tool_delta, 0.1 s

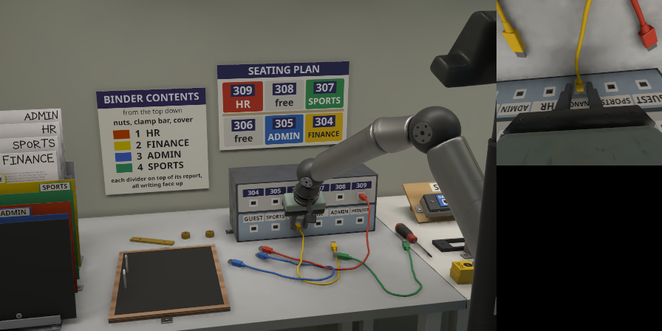R 137 575 1398, -9 85 53, -99 0 -16, 28. Camera 625, 0 27 96, 100 1 0

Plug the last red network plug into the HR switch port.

R499501496500500500500
